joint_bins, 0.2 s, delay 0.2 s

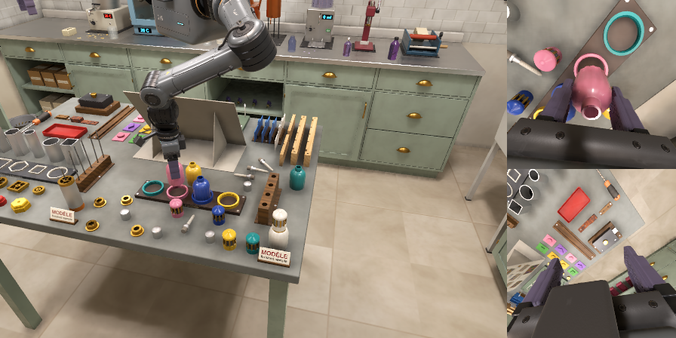R joints -12 137 12 102 -73 43 119, 425 -459 493, 0 0 -100, 0 -100 0, 94. L joints 79 65 -109 118 -66 -17 -68, 348 327 114, 0 0 -100, -46 -89 0, 54. Torso joints 759. Base. Camera 768 1131 751, -56 -58 -59, -72 69 0

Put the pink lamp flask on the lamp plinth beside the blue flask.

128 128 128 128 128 128 128 255 128 128 128 128 128 128 128 132 128 128 128 128
